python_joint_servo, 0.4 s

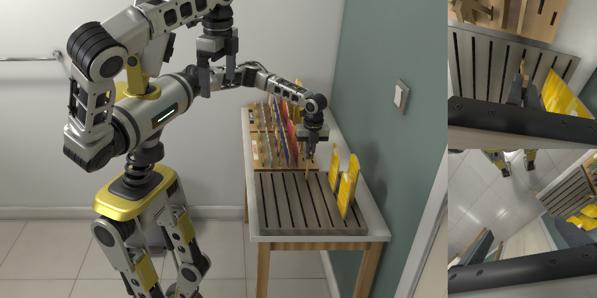R joints 155 11 -102 84 -27 100 -109, 279 1 558, 0 0 -100, 0 100 0, 110. L joints 43 75 -51 95 78 -84 -46, 403 445 131, 0 0 -100, 88 47 0, 6. Torso joints 458. Base. Camera 711 -759 927, -41 74 -54, 88 48 -1
right.servo_j([2.701, 0.197, -1.785, 1.462, -0.480, 1.751, -1.900])
right.gripper.move(0.110)
left.servo_j([0.748, 1.307, -0.886, 1.650, 1.366, -1.468, -0.797])
left.gripper.move(0.006)
torso.move(0.458)
base.move(0.000, 0.000, 0.000)

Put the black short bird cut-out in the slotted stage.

left.servo_j([0.741, 1.416, -0.852, 1.628, 1.448, -1.473, -0.906])
left.gripper.move(0.000)
